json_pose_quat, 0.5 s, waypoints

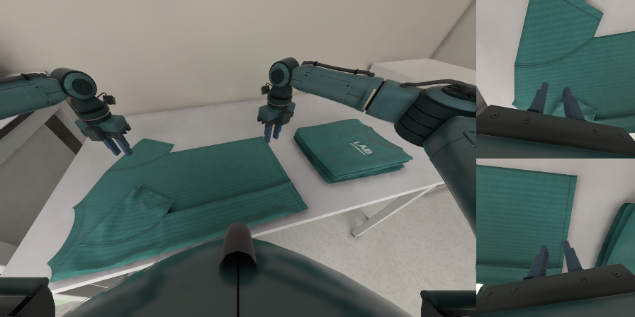R 555 -117 114, 0 1 -100, 56 -83 -1, 30. L 484 371 112, -1 -1 -100, -10 -100 1, 30. Base. Head 0 46. Camera 110 0 463, 70 0 -72, 0 -100 0
{"right": {"position": [0.555, -0.117, 0.114], "rotation": [0.004, -0.957, -0.292, 0.000], "gripper": 0.030}, "left": {"position": [0.484, 0.371, 0.112], "rotation": [0.003, 0.999, -0.048, -0.003], "gripper": 0.030}, "base": [0.000, 0.000, 0.000], "head": [0.000, 0.799]}

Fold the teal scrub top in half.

{"right": {"position": [0.584, -0.122, 0.095], "rotation": [0.001, -0.839, -0.544, -0.001]}, "left": {"position": [0.537, 0.386, 0.093], "rotation": [0.004, 0.947, -0.320, -0.003]}}
